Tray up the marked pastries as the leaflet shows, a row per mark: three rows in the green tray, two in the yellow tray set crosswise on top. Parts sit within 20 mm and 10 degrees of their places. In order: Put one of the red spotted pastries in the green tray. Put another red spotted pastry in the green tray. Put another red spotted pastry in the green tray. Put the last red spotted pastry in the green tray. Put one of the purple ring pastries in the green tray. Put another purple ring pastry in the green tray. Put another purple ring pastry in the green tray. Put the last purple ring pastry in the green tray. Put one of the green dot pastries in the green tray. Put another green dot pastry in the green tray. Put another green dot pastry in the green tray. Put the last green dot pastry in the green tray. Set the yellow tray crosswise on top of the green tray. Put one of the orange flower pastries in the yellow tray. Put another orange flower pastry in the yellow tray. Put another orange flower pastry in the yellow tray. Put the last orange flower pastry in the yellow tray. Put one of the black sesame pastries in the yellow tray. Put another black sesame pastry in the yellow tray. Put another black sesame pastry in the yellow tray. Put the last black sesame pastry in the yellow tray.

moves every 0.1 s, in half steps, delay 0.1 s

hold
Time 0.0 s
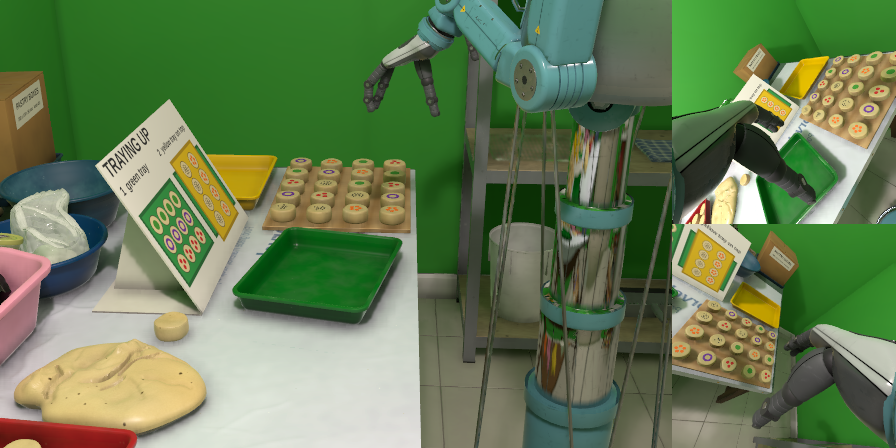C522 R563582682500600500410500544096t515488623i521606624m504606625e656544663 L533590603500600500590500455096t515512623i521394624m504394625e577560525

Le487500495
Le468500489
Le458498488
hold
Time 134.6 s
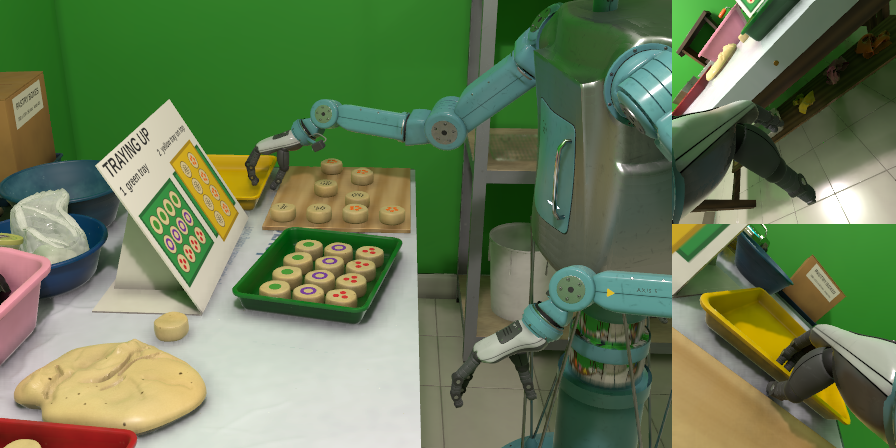C522 R460659695474597503404474510028t515525625i522568625m504568626e563617669 L563685518500600500600500503096t515512623i521394624m504394625e652622486

hold
Rt500504500i500497500m500497500
Rt500506500i500495500m500494500
Ri500495500
Rt500505500i500495500m500494500
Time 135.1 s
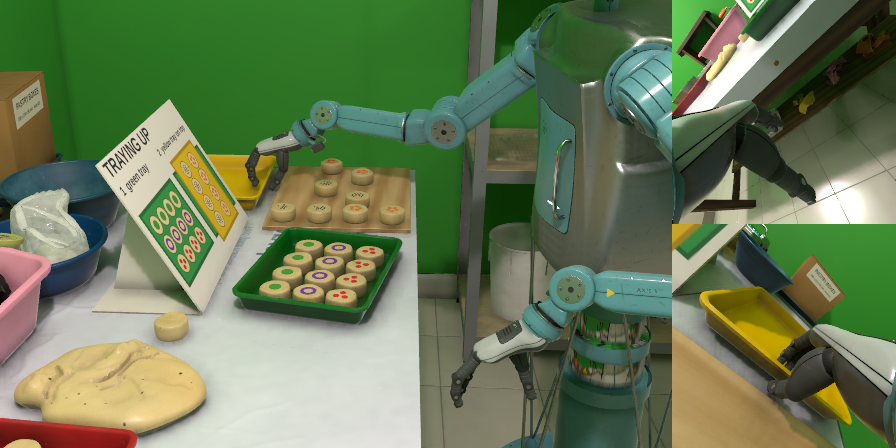C522 R460659695474597503404474510018t516530625i522564625m504563626e563617669 L563685518500600500600500503096t515512623i521394624m504394625e652622486

Rt500505500i500495500m500494500
Rt500505500i500495500m500494500
Rt500505500i500494500m500494500
Rt499505500i500494500m500494500
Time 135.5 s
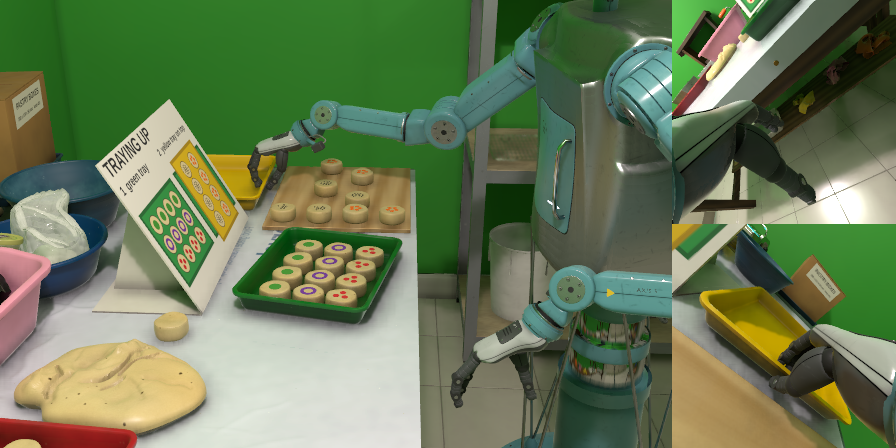C522 R460659695474597503404474510008t516535625i522558626m504557626e563617669 L563685518500600500600500503096t515512623i521394624m504394625e652622486

Rt499505500i500494500m500494500
Rt500506499i500495499m500499499
Rt501509497i499495498m500496498
Rt503523489i498486493m501491494
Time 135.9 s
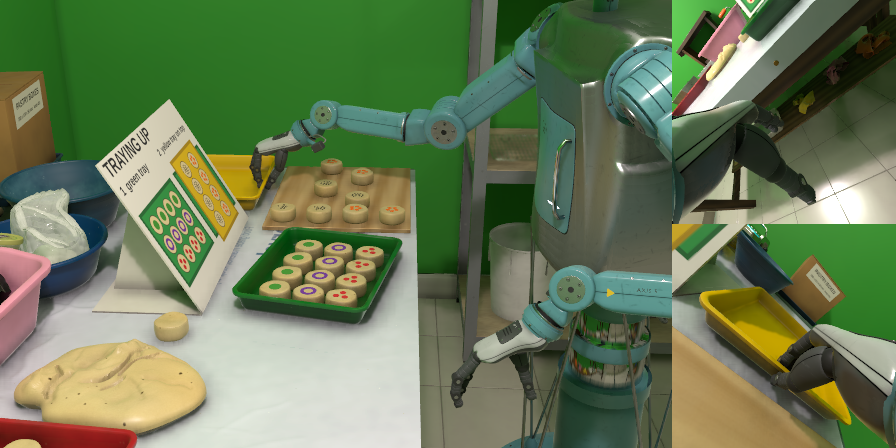C522 R460659695474597503404474510000t515539625i521553625m504554626e563617669 L563685518500600500600500503096t515512623i521394624m504394625e652622486

Rt505535480i497477487m501486492
Rt505537478i498476486m501485491
R501498498499500502500
R501494498501498511500
R503486499503498522500t506536479
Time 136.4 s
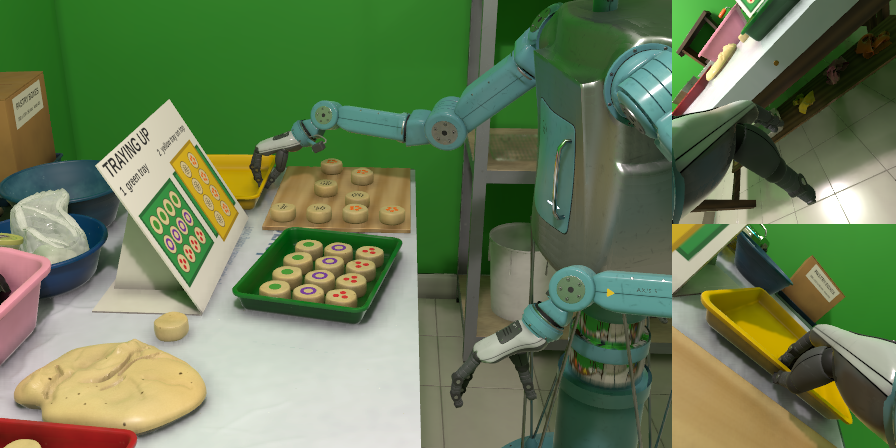C522 R459658695469595503405469509000t515541623i521552625m503553625e564618669 L563685518500600500600500503096t515512623i521394624m504394625e652622486

R504480499503500528500
R504474499503502533500
R504470499503500533500
R506466502503500528500
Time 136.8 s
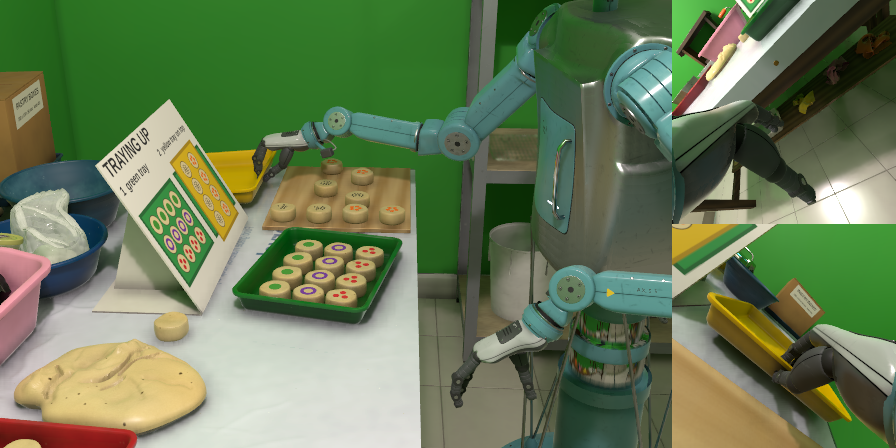C522 R460652695448586505415448508000t515542623i521553625m503553625e572624669 L563685518500600500600500503096t515512623i521394624m504394625e652622486

R503466503t505534481i498474486
R500474500500500506500
R499486497
hold
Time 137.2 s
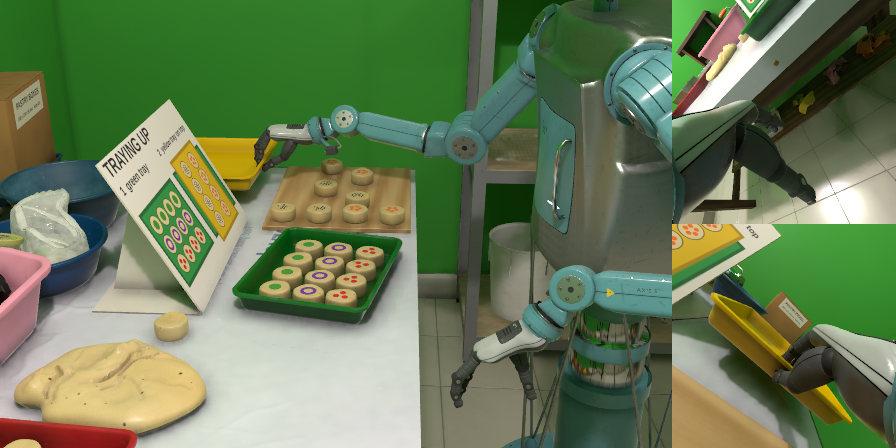C522 R460648695445583506417444509000t515542623i521554625m503553625e574625669 L563685518500600500600500503096t515512623i521394624m504394625e652622486

hold
hold
R501484504
R505468510
R519454517e509502505
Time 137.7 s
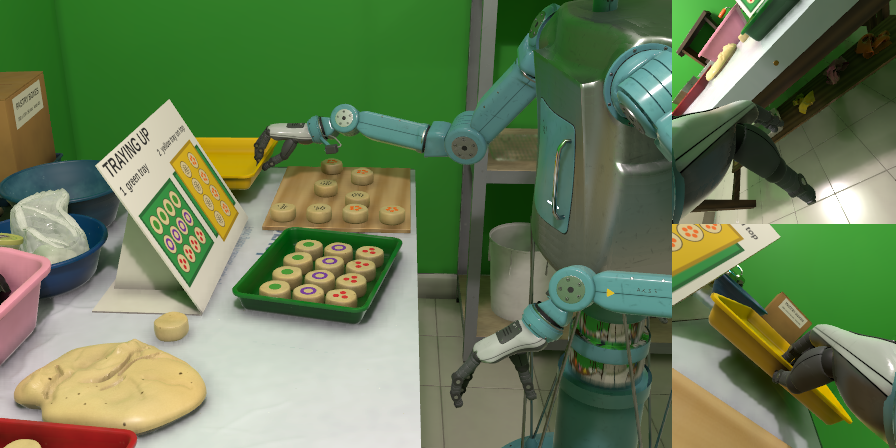C522 R460645696444583506417444509000t515542623i521553625m503553626e574625670 L563685518500600500600500503096t515512623i521394624m504394625e652622486

R538454519
R566470516
R590490514
R602498512
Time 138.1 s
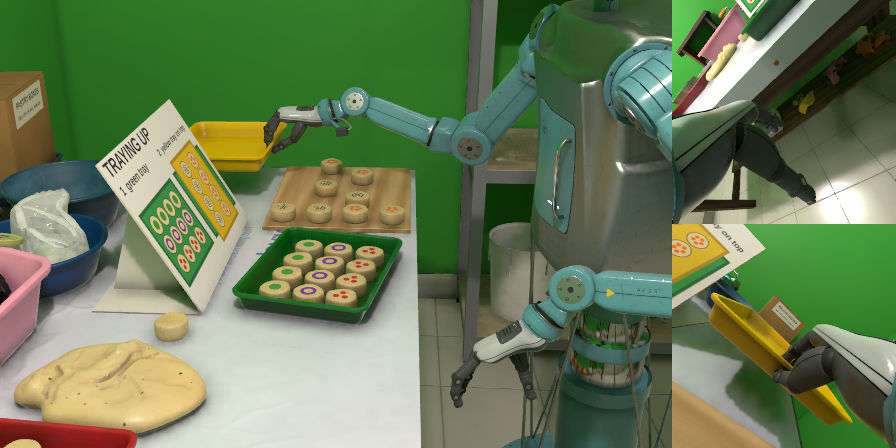C522 R470638699445583506417444509000t515542623i521554625m503553625e585629672 L563685518500600500600500503096t515512623i521394624m504394625e652622486

R606498507
R606500500
R605502496e598516491
R604500491499498502500t504533481i498473485m503484491e598512485
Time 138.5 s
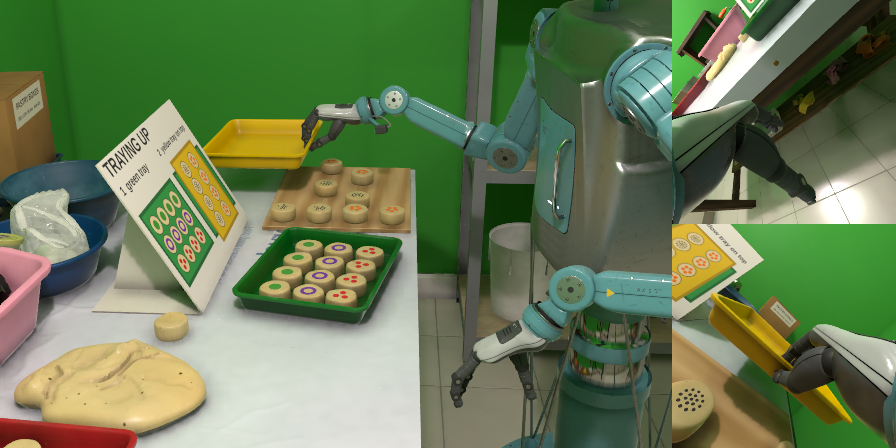C522 R493638700444583506418444509000t515542623i521554625m503553625e606633673 L563685518500600500600500503096t515512623i521394624m504394625e652622486

R606500488499496502500
R604502481500492500500
R603502476500488500500
R600500469499480502500
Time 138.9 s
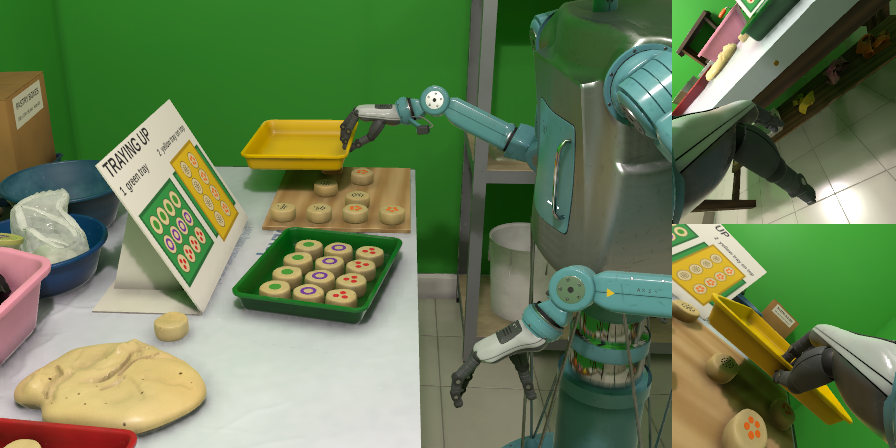C522 R515638697444583504417444505000t515542623i521553625m502553626e629632671 L563685518500600500600500503096t515512623i521394624m504394625e652622486

R594500460499474502500e602456503
R582500452500468500500e582458501
R568500445500464500500
R549500438499462502500
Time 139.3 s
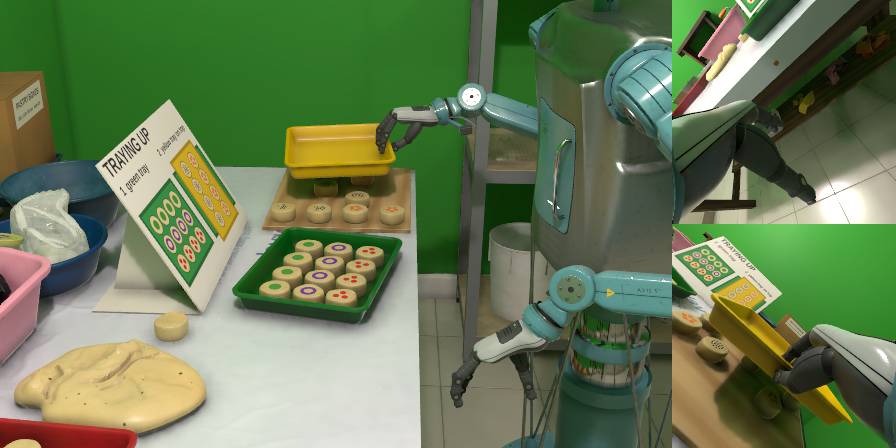C522 R534638687445583493418444488000t515542623i521553625m502553626e647623671 L563685518500600500600500503096t515512623i521394624m504394625e652622486

R531500435497462501500
R515500433497462501500
R503502431499462502500
R491500429500462500500m503483490
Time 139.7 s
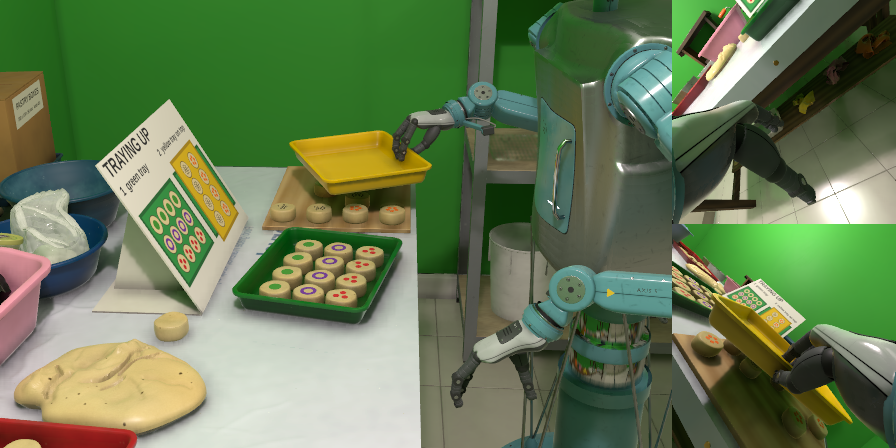C522 R540638671449583476426444464000t515542623i521553625m502553626e649621674 L563685518500600500600500503096t515512623i521394624m504394625e652622486

R479498425500462500500
R470498422497462501500
R463500417497462501500
R455498415500462500500
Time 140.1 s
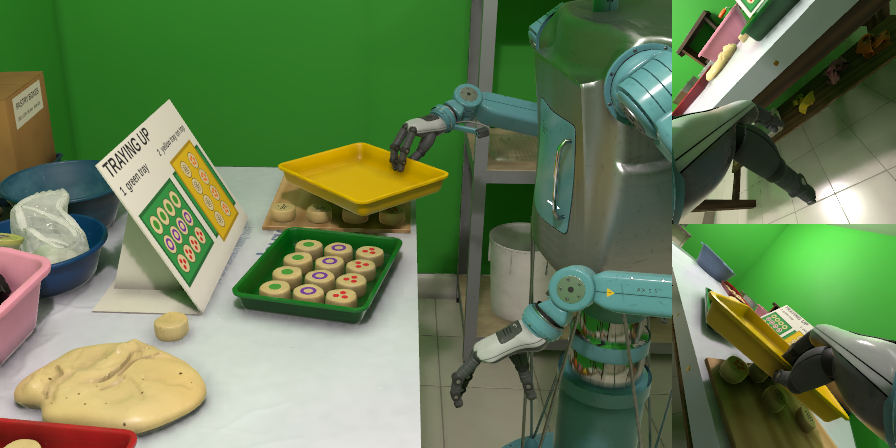C522 R534638653458583463439444445000t515542623i521553625m505553626e637623681 L563685518500600500600500503096t515512623i521394624m504394625e652622486

R451498414500464500500
R448498412499466502500
R444500411497468501500
R441498412497472501500
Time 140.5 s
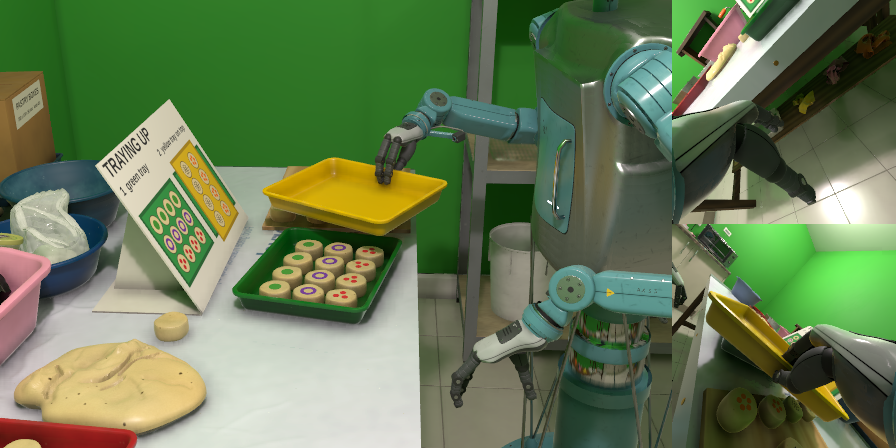C522 R524638634469583454455444430000t515542623i521553625m505553626e616626685 L563685518500600500600500503096t515512623i521394624m504394625e652622486

R441498412499474502500
R443496415499476502500
R444496417498478499500
R448498423498482499500
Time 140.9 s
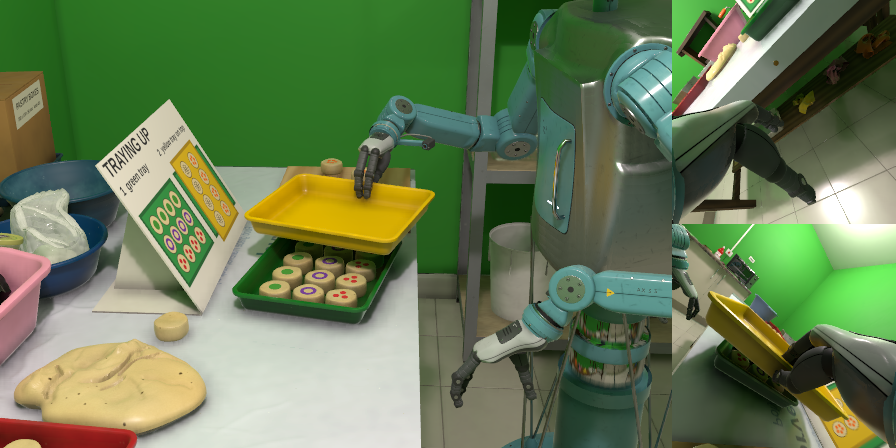C522 R514638618477583449467445424000t515542623i521553625m505553626e593628679 L563685518500600500600500503096t515512623i521394624m504394625e652622486

R456498432497486501500
R464498443497490501500
R473498457499494502500
R481498470499496502500t504532482
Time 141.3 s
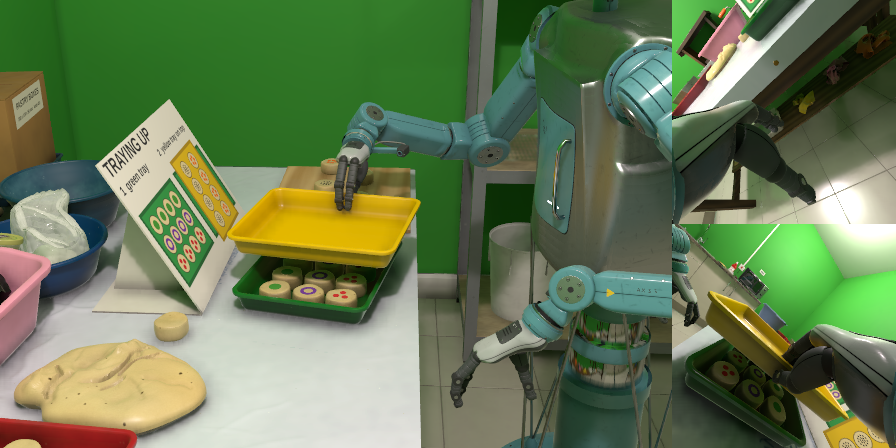C522 R505638604483583447475444421000t515542623i521553625m505553626e581628671 L563685518500600500600500503096t515512623i521394624m504394625e652622486

R488498481
R494498492
hold
hold
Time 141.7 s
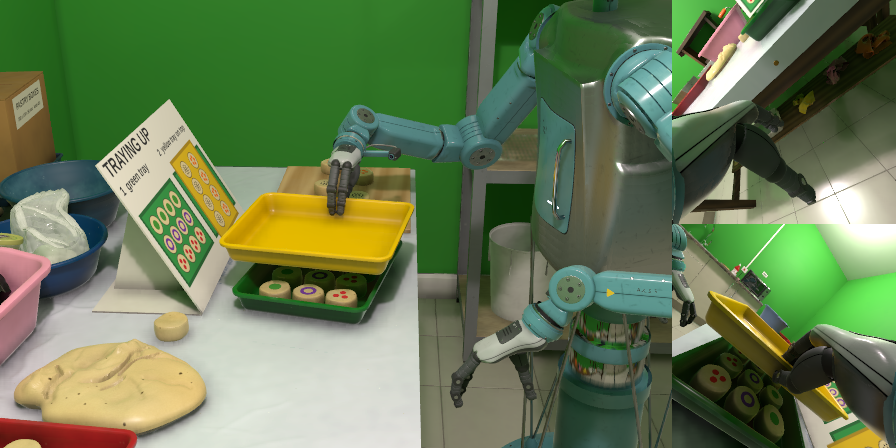C522 R503638601483583447476444420000t515542623i521553625m505553626e578628669 L563685518500600500600500503096t515512623i521394624m504394625e652622486

R501526503497502501500
R501550503499502502500
R501550503499502502500
R502536501
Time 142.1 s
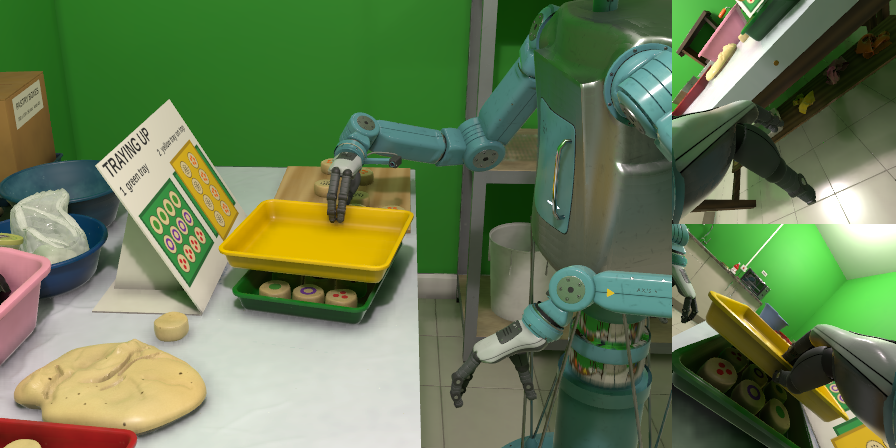C522 R503646601482583447476444421000t515542623i521553625m505553626e581630668 L563685518500600500600500503096t515512623i521394624m504394625e652622486

R500524500
R500514500
R500508500
hold
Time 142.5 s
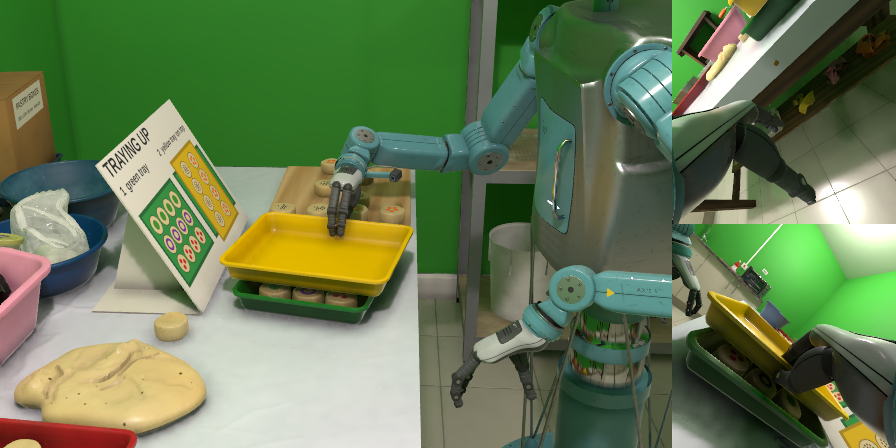C522 R503650601482583447476444421000t515542623i521553625m505553626e582630667 L563685518500600500600500503096t515512623i521394624m504394625e652622486

hold
Rt502517493i499486494m500491495
Rt500499500i500499500m500499500
Ri500501500m500501500
Rt500499500i499501500m500501500
Rt500499499i500501499m500502499
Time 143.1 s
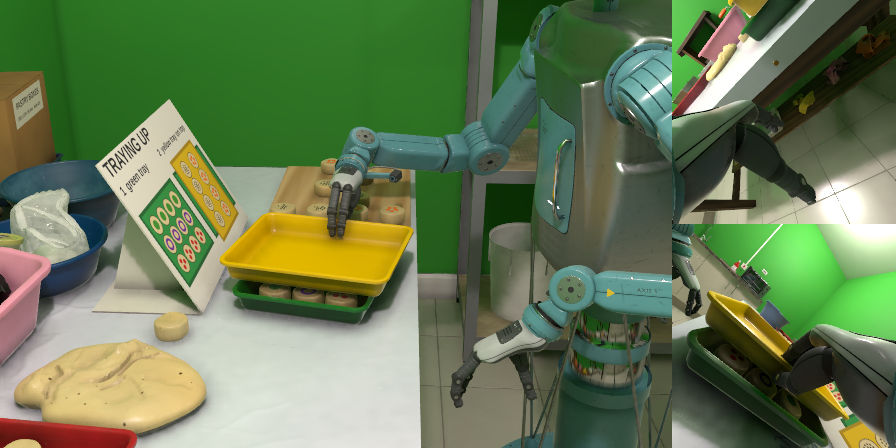C522 R503650601482583447476444421000t515540623i521555626m505555627e582631667 L563685518500600500600500503096t515512623i521394624m504394625e652622486

Rt500498500i500502499m500502499
Rt500490500i500509499m500509499
Rt500484501i500516499m499514499
R500500500t500486501i500513500m499513500
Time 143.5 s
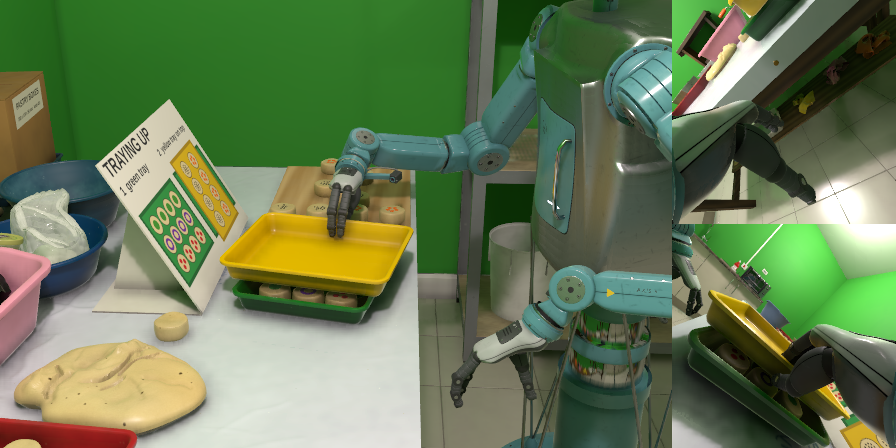C522 R503650601482583447475444421018t515531624i521564625m505564625e582631667 L563685518500600500600500503096t515512623i521394624m504394625e652622486

Ri500507501
hold
hold
R502490507t500499500
